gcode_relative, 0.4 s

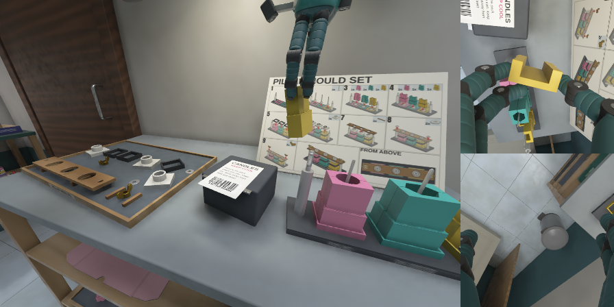R 331 -335 317, 0 0 -100, 42 91 0, 126, tips 0 -75 146, 12 74 147, -12 74 147. L 485 152 227, 5 3 -100, 98 17 5, 36, tips 0 28 145, 12 -33 147, -12 -18 144. Base. Head 40 22. Camera 179 60 221, 71 60 -37, 64 -76 0

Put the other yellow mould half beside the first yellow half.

T2 G91 G1 X-12.7 Y-108.5 Z29.2 A4.0 B-2.2 C-25.9 S21.5
